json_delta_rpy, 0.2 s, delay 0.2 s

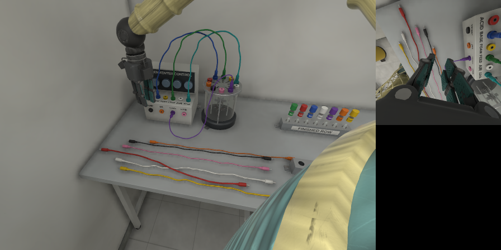R 755 129 217, -5 -3 -100, 52 -86 0, 26. Base. Camera 134 133 602, 73 -20 -66, -27 -96 -1

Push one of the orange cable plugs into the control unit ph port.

{"arm": {"position": {"x": -2.5, "y": 8.6, "z": -23.3}, "rotation": {"roll": -0.1, "pitch": 0.1, "yaw": 8.6}}}
